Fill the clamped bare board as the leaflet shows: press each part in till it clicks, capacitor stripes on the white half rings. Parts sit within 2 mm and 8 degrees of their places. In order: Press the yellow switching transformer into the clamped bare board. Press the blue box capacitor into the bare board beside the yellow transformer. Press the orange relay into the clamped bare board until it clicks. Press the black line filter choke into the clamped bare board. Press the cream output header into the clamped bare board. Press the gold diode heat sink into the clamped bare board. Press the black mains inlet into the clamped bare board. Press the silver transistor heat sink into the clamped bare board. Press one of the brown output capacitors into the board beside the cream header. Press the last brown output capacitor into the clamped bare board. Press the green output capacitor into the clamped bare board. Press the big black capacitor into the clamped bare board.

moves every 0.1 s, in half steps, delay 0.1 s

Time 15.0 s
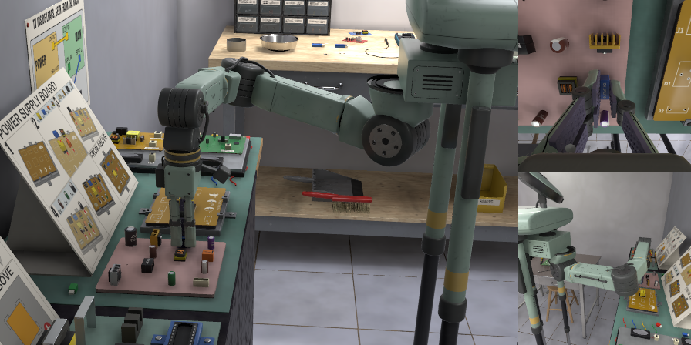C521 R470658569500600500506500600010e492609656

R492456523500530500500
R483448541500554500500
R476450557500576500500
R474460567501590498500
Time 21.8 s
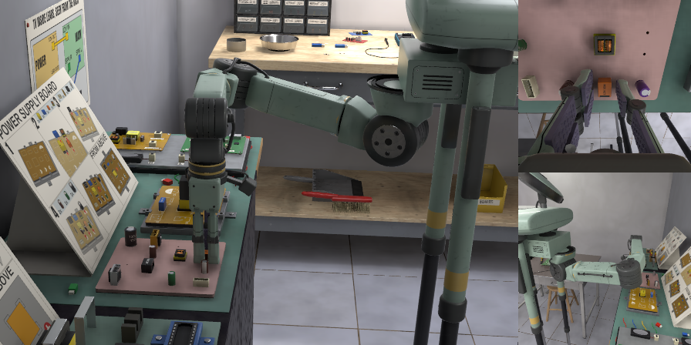C521 R482659557500600500507500600027e489607647

hold
hold
hold
hold
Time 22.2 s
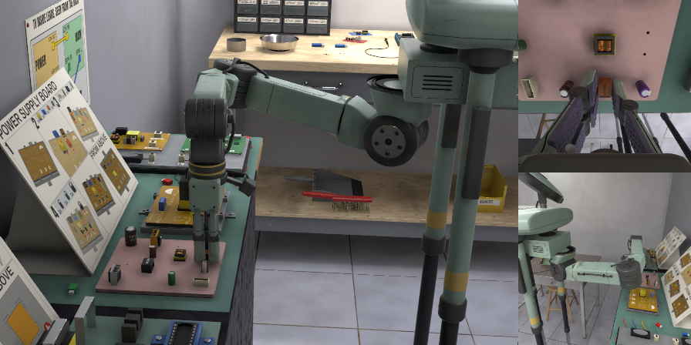C521 R482659557500600500507500600015e489607647

R500492500
R500482500
R497464512500510500500
R491450533500526500500
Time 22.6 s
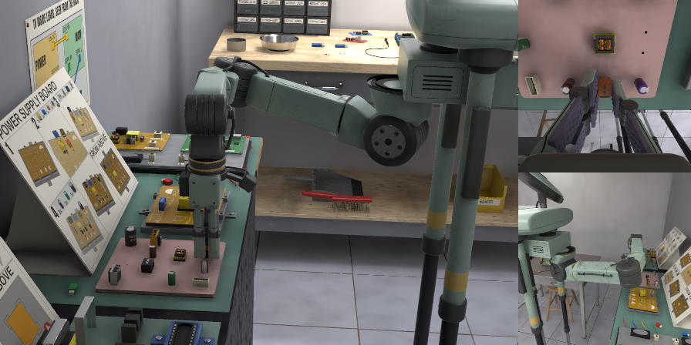C521 R481656558500600500509500600015e489605647

R486444560500546500500
R481454584500566500500
R477468597500580500500
R476478601501584498500
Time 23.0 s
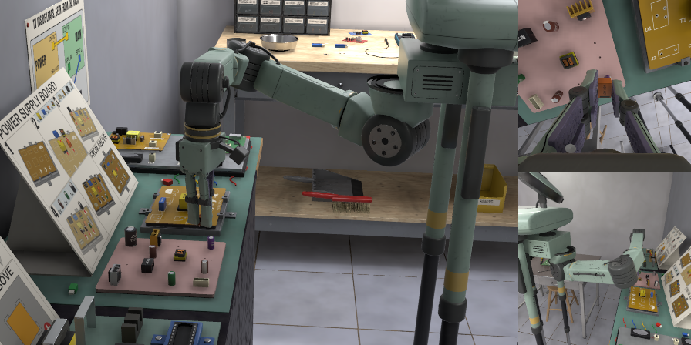C521 R478646574500600500551501586015e497599661

R477486604501588498500
R476492606500586500500
R477496604502584501500
R476500601503584499500
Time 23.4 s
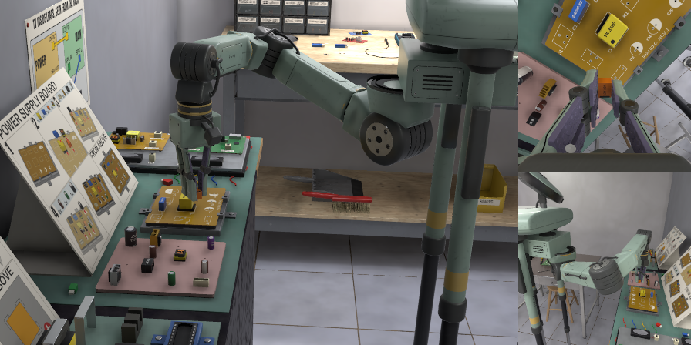C521 R473644596500600499592500539015e511596677

R477506597503576499500
R481512584500556500500
R485514566500536500500
R491516540502518501500
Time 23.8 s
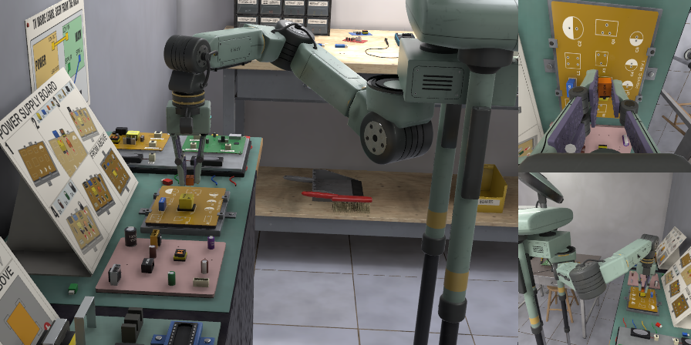C521 R468645614500600499600500496015e522595686

R495512520502506501500
R497506505
hold
hold
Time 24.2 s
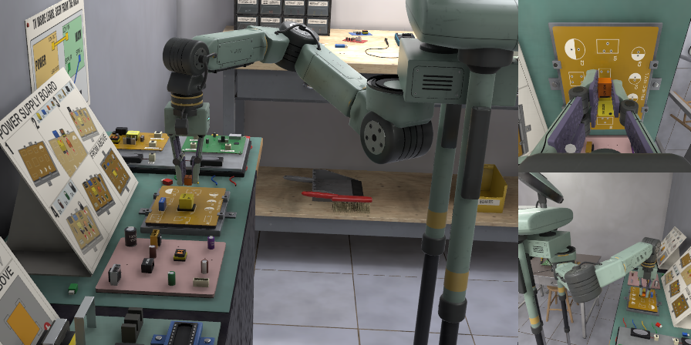C521 R468647616500600500600500494015e523596687

hold
R500510500
R501522498
R501532498
R500532500
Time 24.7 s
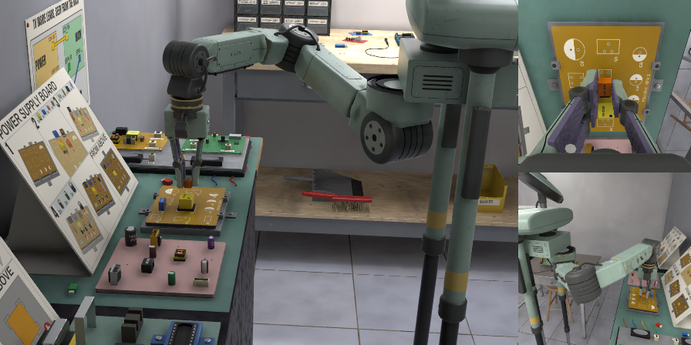C521 R468650616500600500600500494015e522598688

R500526500
R500516500
R500512500
R500512500
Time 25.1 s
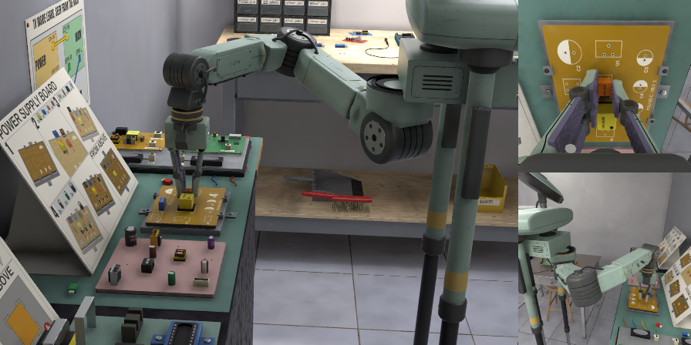C521 R468655616500600500600500494015e522599688

R500512500
R500514500
hold
hold
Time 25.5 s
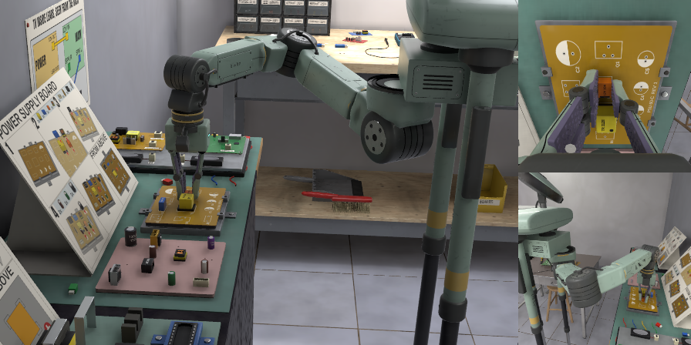C521 R468656616500600500600500494015e522600688

R500504500
R500498500
R500496500
hold
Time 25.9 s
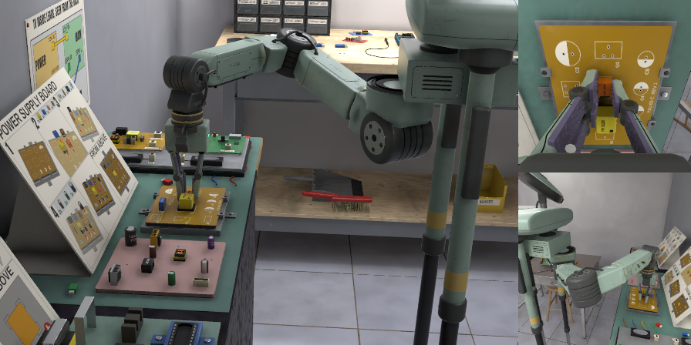C521 R468656616500600500600500494015e522600688

hold
R500500500
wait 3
R500500500500500500510
R500500500500500500509
hold
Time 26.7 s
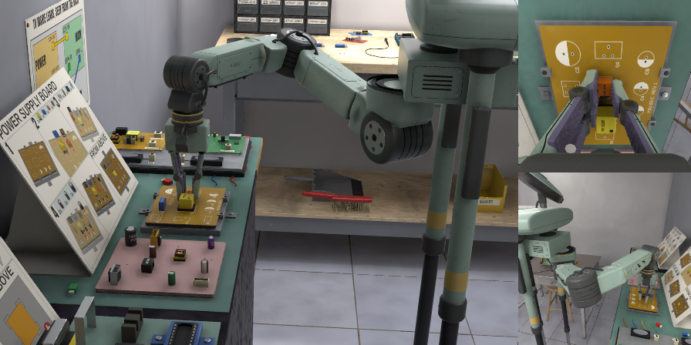C521 R468656616500600500600500494019e522600688

hold
R500494500
R500482500
R500468491500498500510
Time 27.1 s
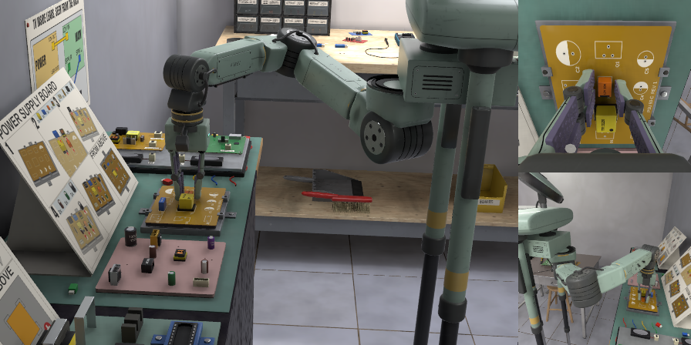C521 R468654616500600500600500494024e522599688

R501456474500492500500
R501456450500476500500
R501470421500448500500
R501486402500422500500
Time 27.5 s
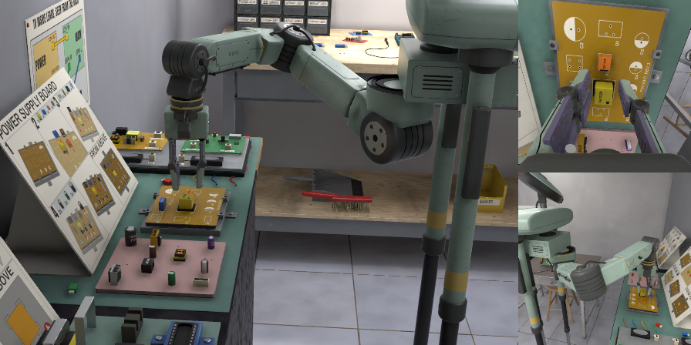C521 R468646606500600500599500514034e516596682

R502496395500412500500
R502500395500410500500
R502504395500408500500
R502508395500408500500
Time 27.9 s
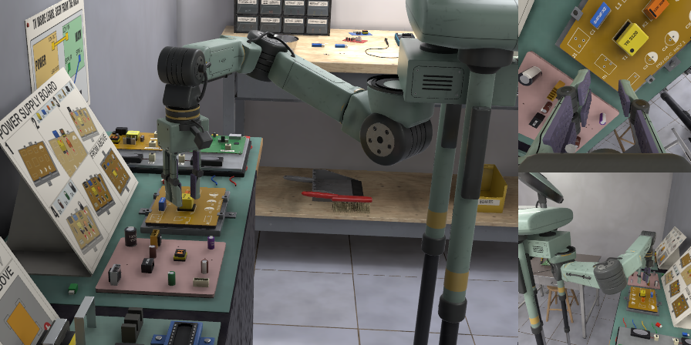C521 R468646583500600500569500572034e501599666

R502512395500410500500
R504518401498416499500
R502524415497432501500
R502526439497456501500
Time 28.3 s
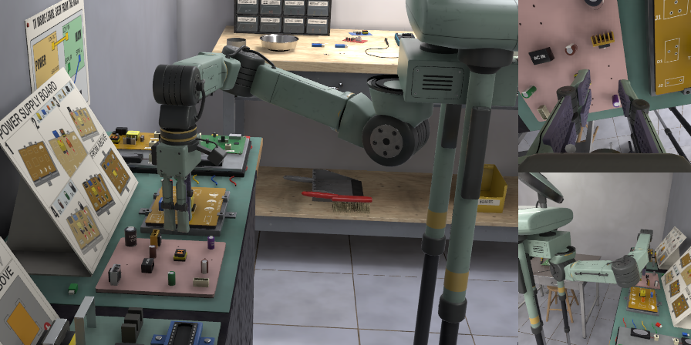C521 R469649563500600500518499598034e491603649

R502524461499476502500
R499518482
R500510496
R500504500498500499500
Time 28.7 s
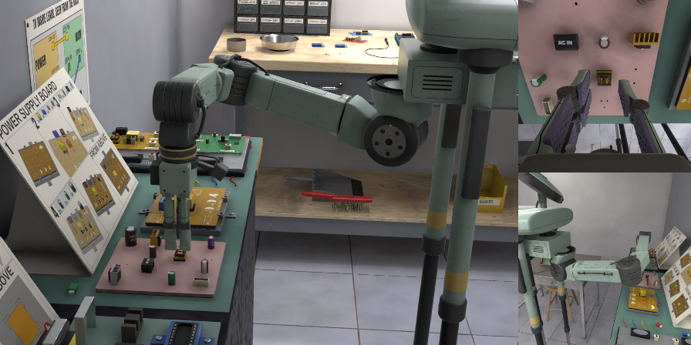C521 R469653558500600500507500600034e488605645

hold
R500500500500500500500
R500502500
R498508499
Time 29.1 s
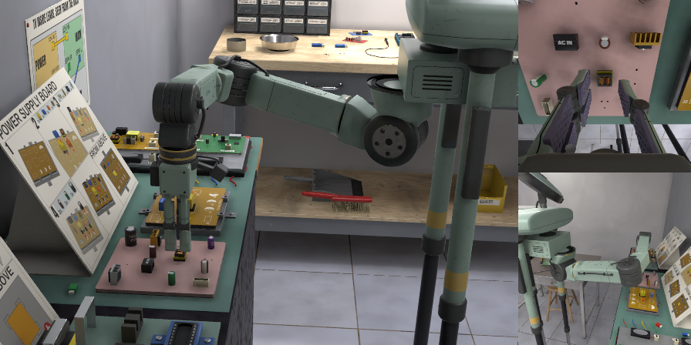C521 R469653558500600500507500600034e488606645

R497516501
R499524502
R502524501
R500518500
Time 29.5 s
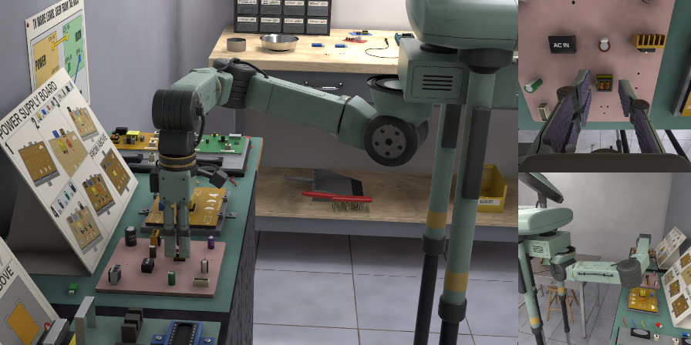C521 R469658558500600500507500600034e488608646

R500512500
R500508500
hold
hold
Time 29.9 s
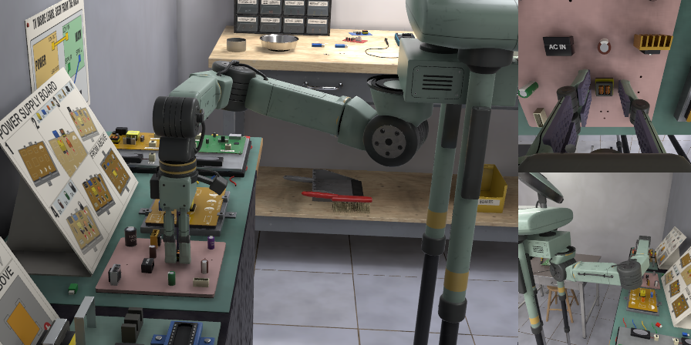C521 R469659558500600500507500600034e488608646

R500500500500500500478
hold
hold
hold
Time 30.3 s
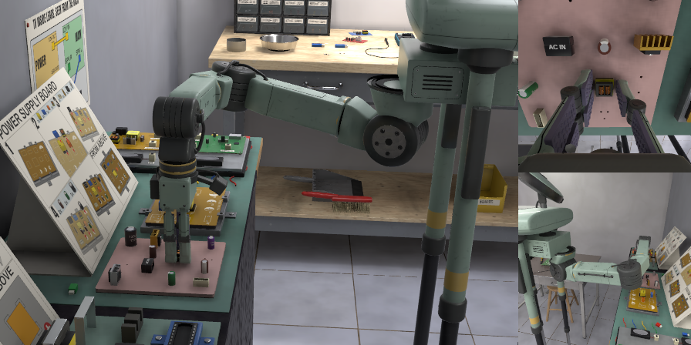C521 R469659558500600500507500600022e488608646

hold
hold
hold
R500490500
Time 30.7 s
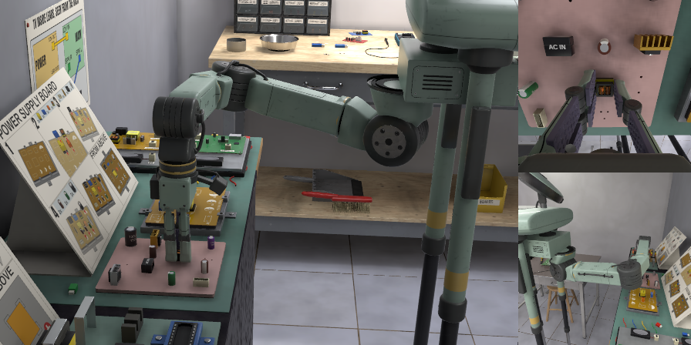C521 R469659558500600500507500600021e488608646

R499478502
R495462520
R491450544
R486452568
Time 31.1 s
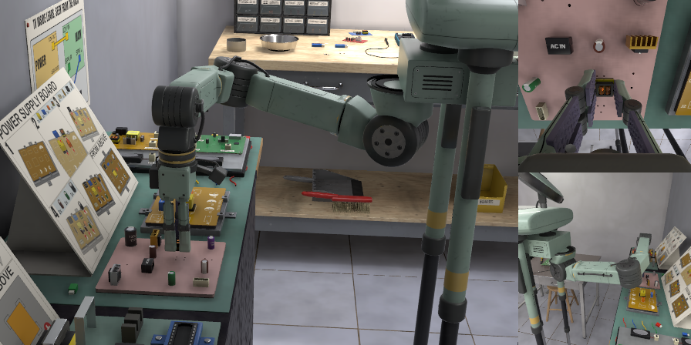C521 R468652562500600500507500600021e490605649

R481460588e535478567
R479470598e547466574
R478476600e549472571
R477484602e548490568
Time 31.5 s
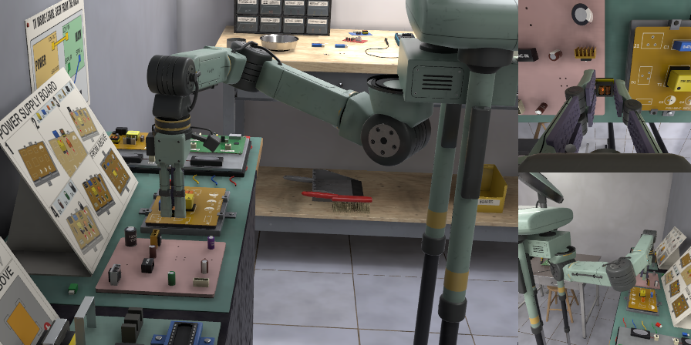C521 R464645582500600500507500600021e499600664

R477492604
R477498602
R477502602e548504557
R481512588e549486547
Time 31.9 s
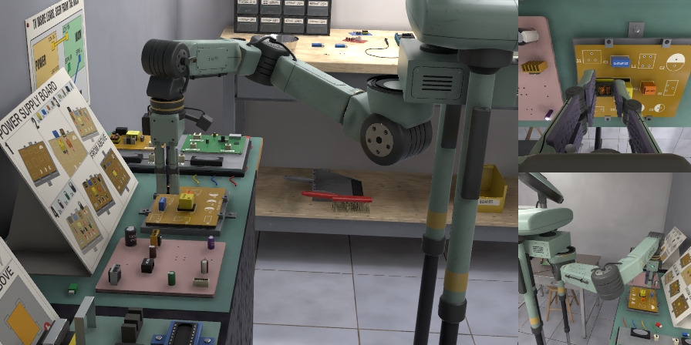C521 R459644603500600500507500600021e509601677

R486520575e542488537
R490522550
R495522526
R498514510
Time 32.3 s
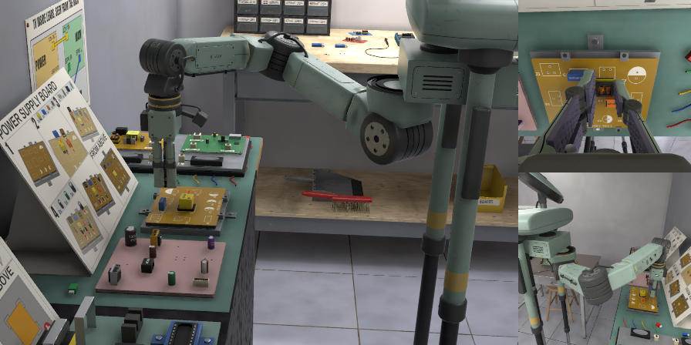C521 R457649615500600500507500600021e515601683

hold
R501500498
hold
hold
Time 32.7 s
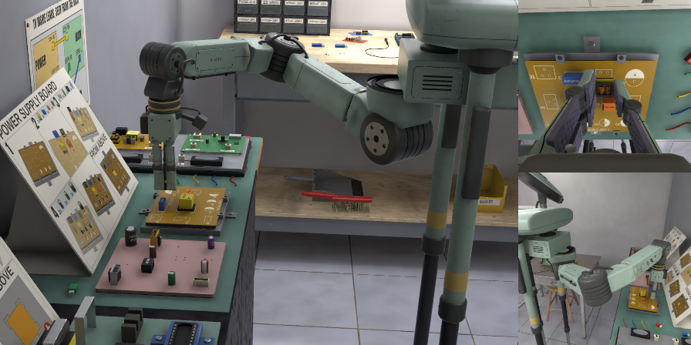C521 R457649615500600500507500600021e515601683

hold
R498508499
R498516499
R498522499
R500522500
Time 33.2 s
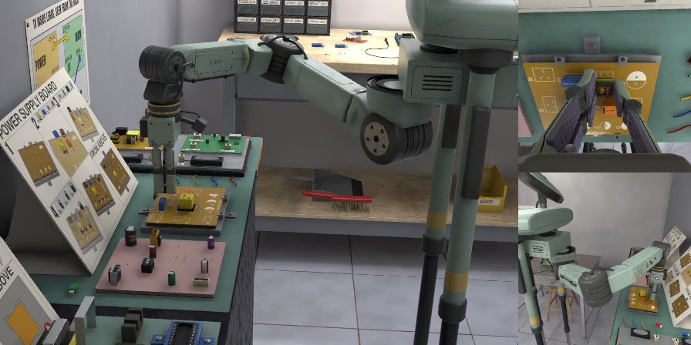C521 R456652615500600500507500600021e514603683

R500518500
R500514500
R500512500
R500512500
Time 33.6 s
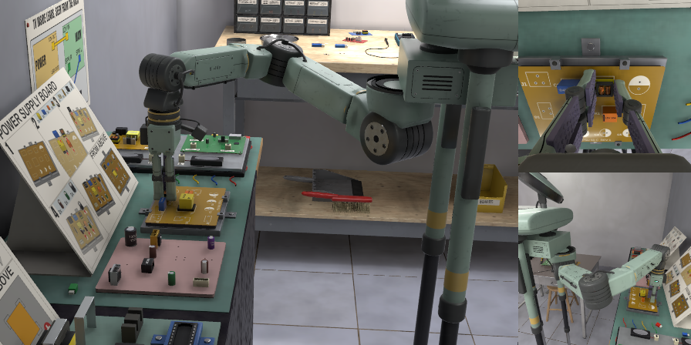C521 R456656615500600500507500600021e514604684

R499512502
R499516502
hold
hold
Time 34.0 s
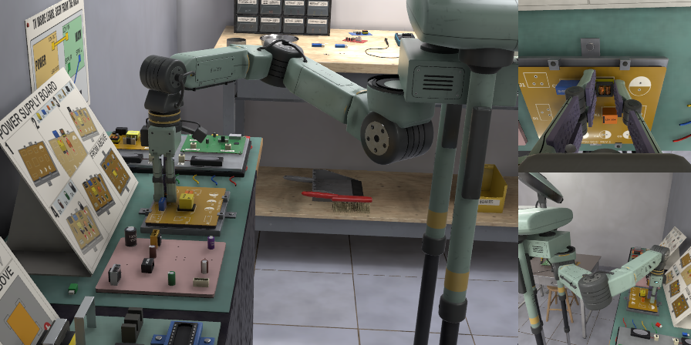C521 R457656615500600500507500600021e514605684

R500506500
R500498500
R500496500
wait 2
R500500500
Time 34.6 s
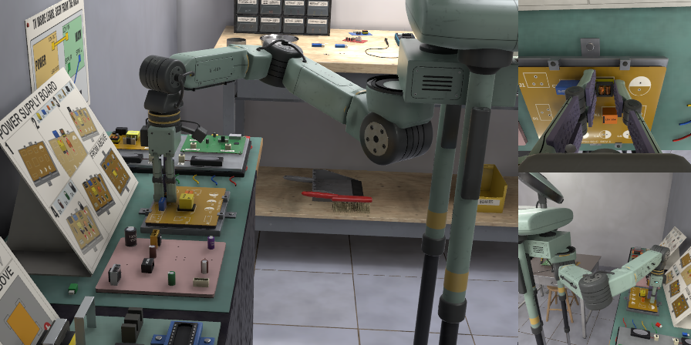C521 R457656615500600500507500600021e514604684

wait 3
R500500500500500500510
R500500500500500500508
hold
hold
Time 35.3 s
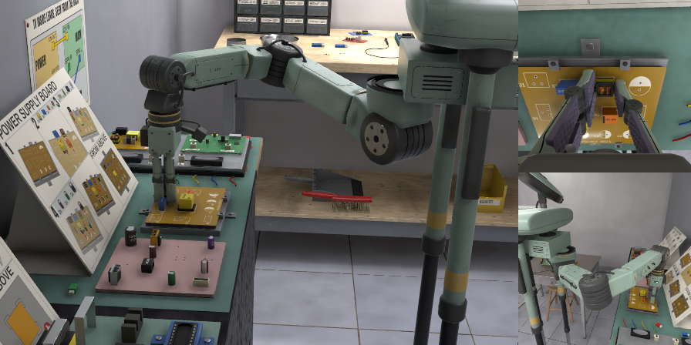C521 R456656615500600500507500600029e514604684

R500494500
R500482500
R502468492500500500493
R509458467
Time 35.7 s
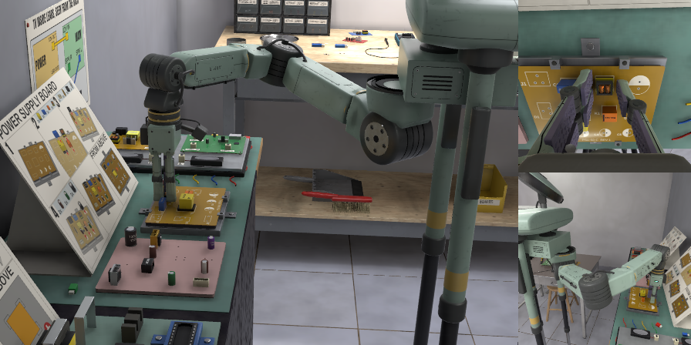C521 R457653615500600500507500600028e514603683

R517458439
R523470416
R527484402
R530494395
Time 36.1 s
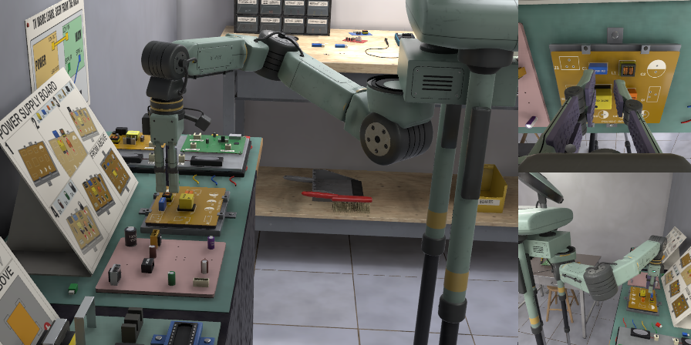C521 R460646601500600500507500600022e508598674

R530498395
R529500399
R530502395
R530504397
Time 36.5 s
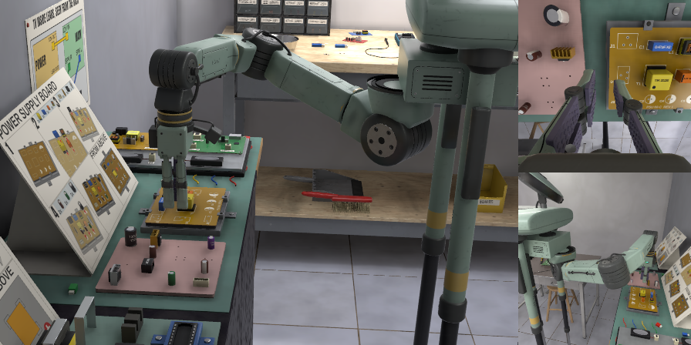C521 R467646579500600501507499600022e499595660

R530506397
R529510399
R530512397
R530514397
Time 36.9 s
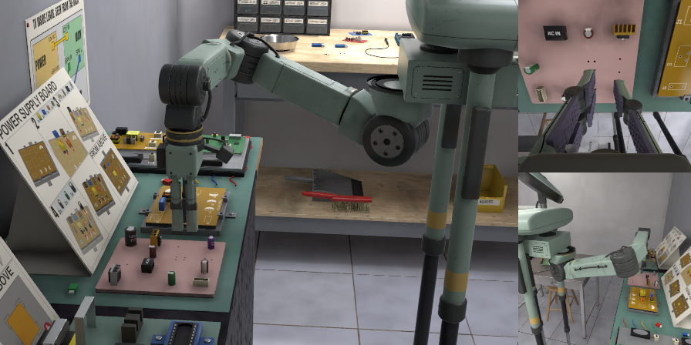C521 R473647557500600501507499600022e491593643

R527518402
R524522414
R519524434
R511522461
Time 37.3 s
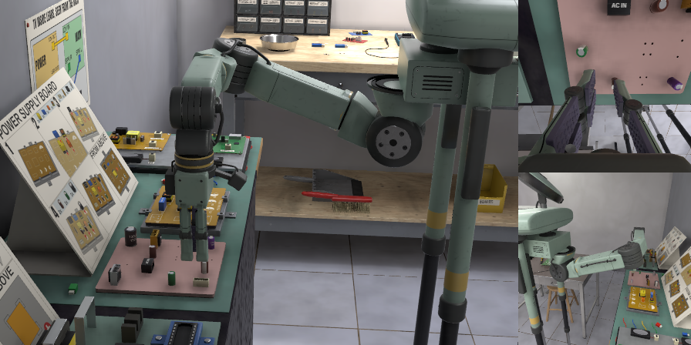C521 R479651538500600501507499600022e487595626

R506516483
R503508495
hold
hold
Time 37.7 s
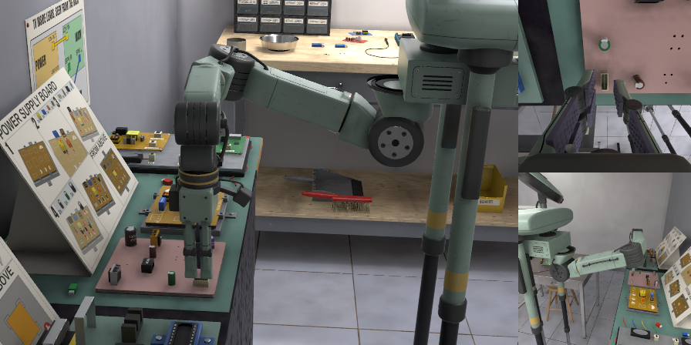C521 R480654534500600500507500600022e487596624

R500512500
R500524500
R502526501
R500520500
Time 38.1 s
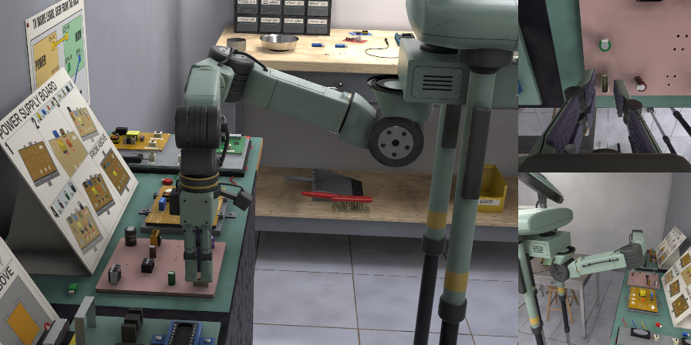C521 R480657534500600500507500600022e486597624

R500512500
R500506500500500500478
hold
hold
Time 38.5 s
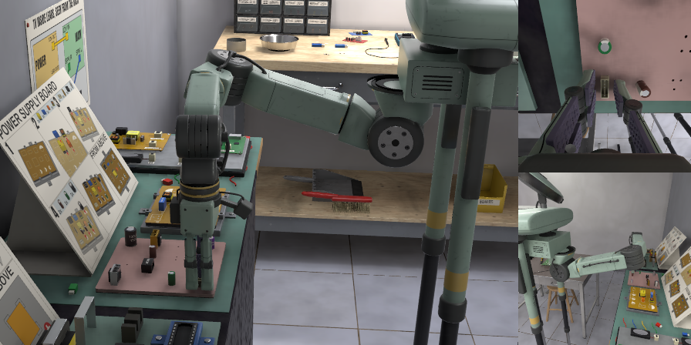C521 R480660534500600500507500600020e486598624

hold
hold
hold
hold
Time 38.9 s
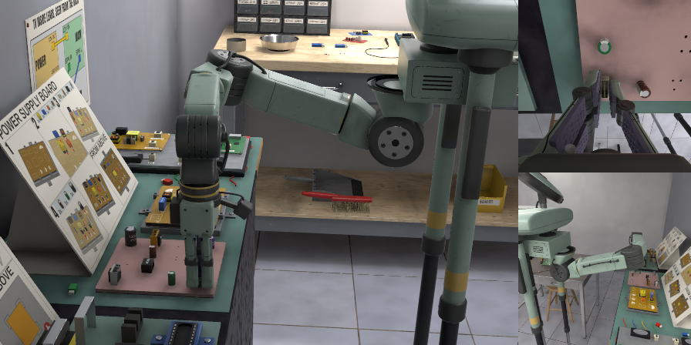C521 R480660534500600500507500600009e486598624

R500490500
R500476504500502500500
R500460524500516500500
R497452549500534500500
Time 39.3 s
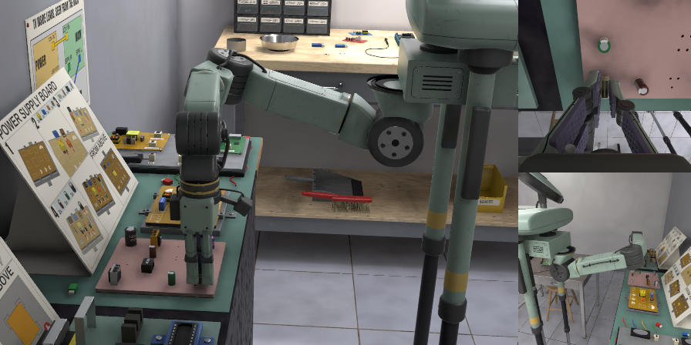C521 R480656535500600500508500600009e487596626

R498458576500558500500e519480573
R500472592500576500500e524490588
R498484600501584498500e530490593
R497488602501586498500e530508593
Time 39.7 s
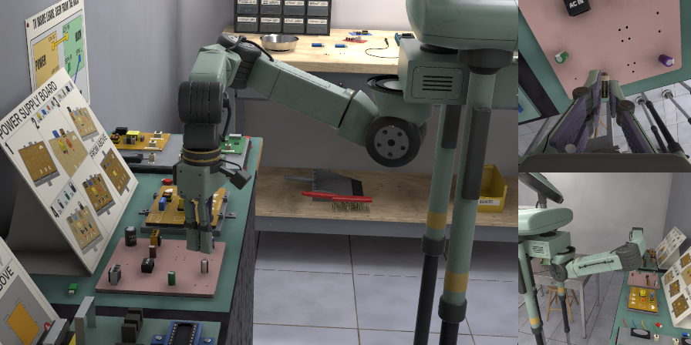C521 R480648551499600499551501586009e492592644

R498494605501588498500e535512595
R498500605501588498500
R498504605503586499500
R499510603503582499500
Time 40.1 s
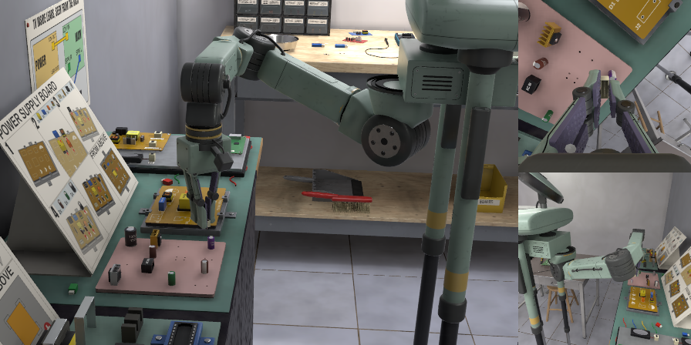C521 R479647573500600499592500538009e502592664

R499514588501566498500
R499516570501546498500e540514556
R499516550502526501500e520532538
R499514526502510501500e505532522
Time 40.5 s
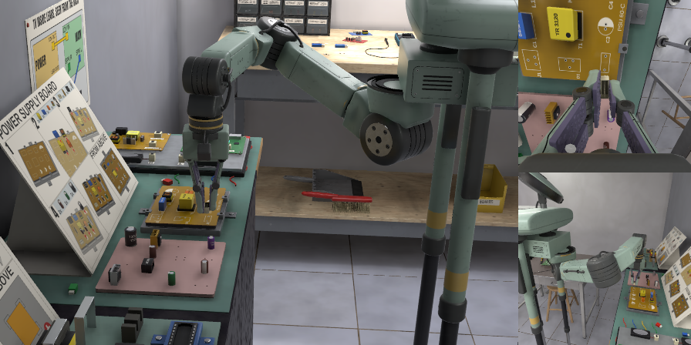C521 R479650591500600500600500496009e511594676

R499510511e498520508
hold
R500500500
hold
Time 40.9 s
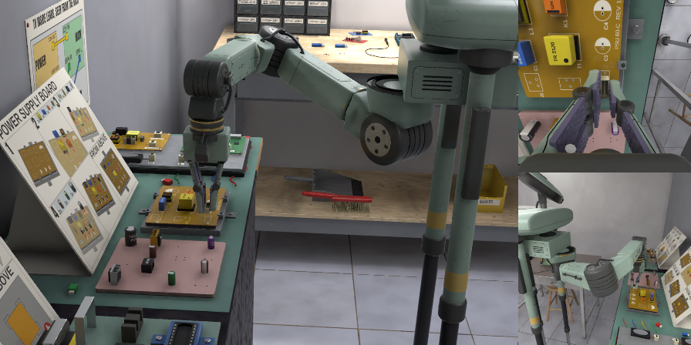C521 R479652593500600500600500494009e511597677

hold
hold
R500504500
R500508500
R500512500
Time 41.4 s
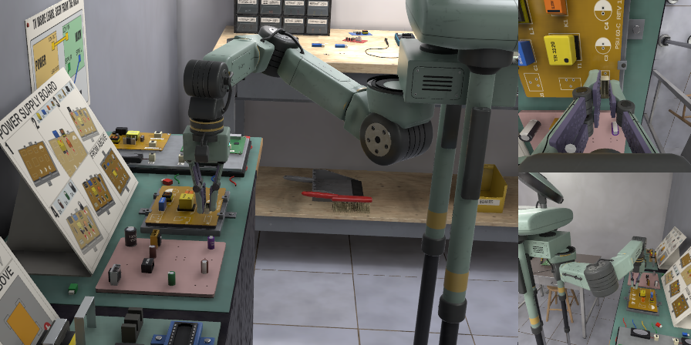C521 R479653593500600500600500494009e511597677

R500512500
R502512501
R502512501
R500512500
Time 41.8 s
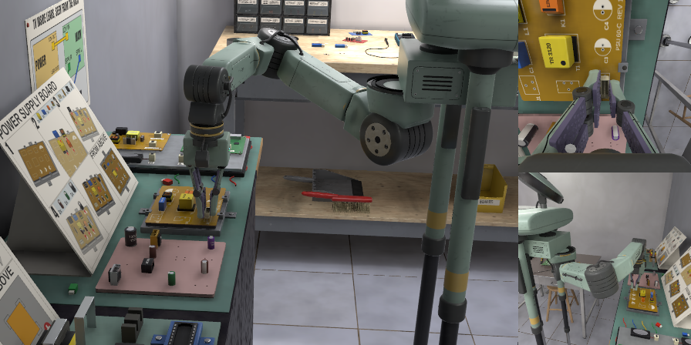C521 R479655593500600500600500494009e511598678

R498512499
R500514500
R500516500
hold
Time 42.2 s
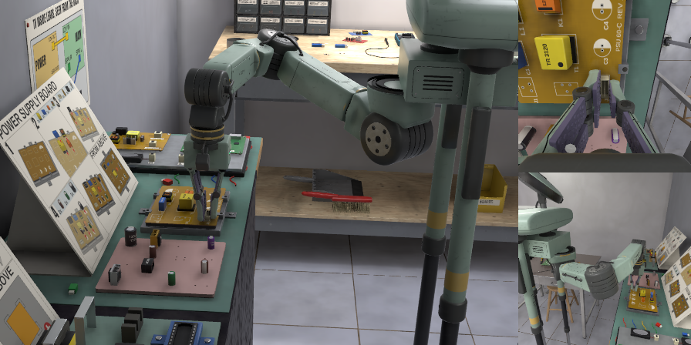C521 R479656593499600500600501494009e511599678

hold
R500506500
R500498500
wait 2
R500496500
hold
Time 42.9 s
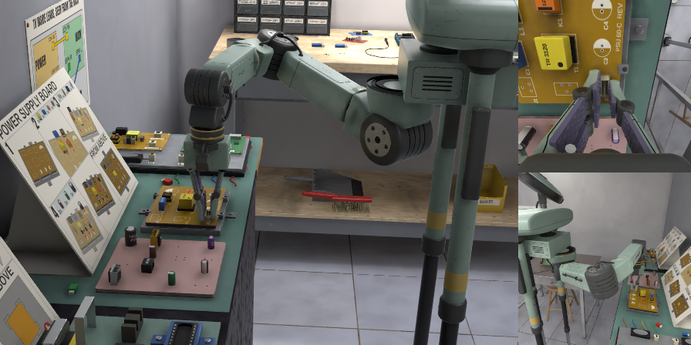C521 R479656593500600500600500494009e511598678

hold
R500500500
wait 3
R500500500500500500510
R500500500500500500509
hold
hold
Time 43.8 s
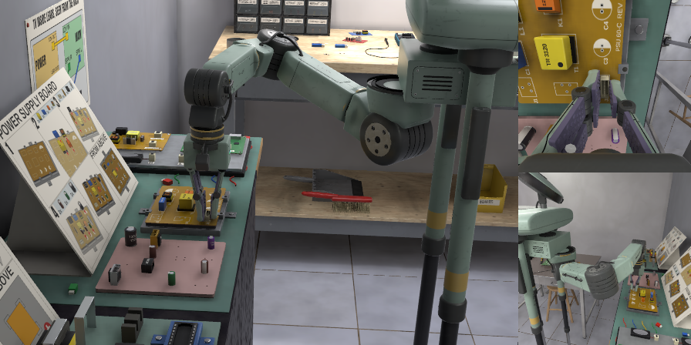C521 R479656593500600500600500494017e511599678

R500496500
R500486500
R494472495500500500511
R482462483
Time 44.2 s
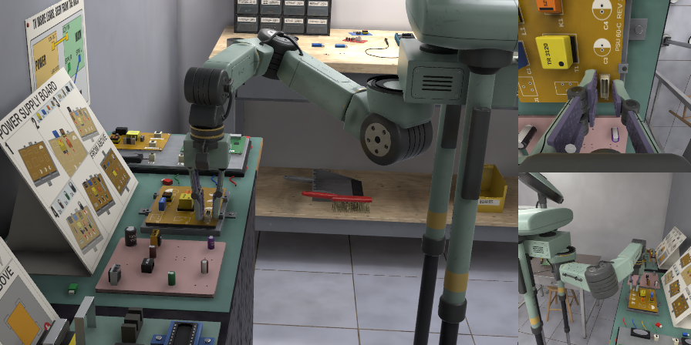C521 R479655593500600500600500494018e511598678

R468462465
R449472448
R439484437
R436496433
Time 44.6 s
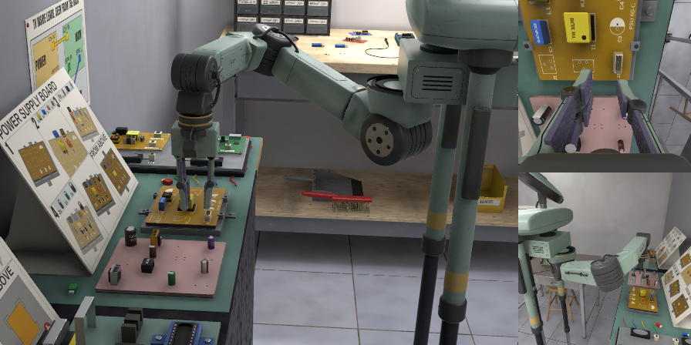C521 R471647585500600500600500494029e503594666

R437504436
R447512447
R460516462
R476518476
